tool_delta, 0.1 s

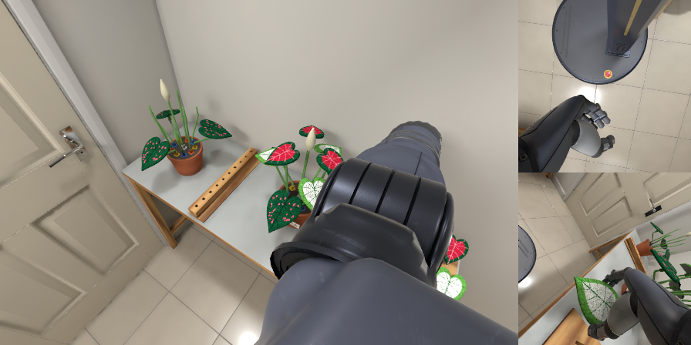R 215 733 214, 19 94 29, -92 7 37, 79, tips 15 1 124, 24 94 125, 6 95 125, -10 43 57, -22 41 52. L -52 1042 -415, 22 59 -78, 9 -80 -59, 21, tips 15 -29 124, 21 -64 125, 4 -65 125, -12 -65 122, -28 -67 109. Base. Head -56 49. Camera 1636, 0 75 66, 100 0 0

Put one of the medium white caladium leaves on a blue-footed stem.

R521552507498505493485t500508501i499496501m500495500r500500500l500500500 L500500500500500500501t500500500i500500500m500500501l500500500 B500500500
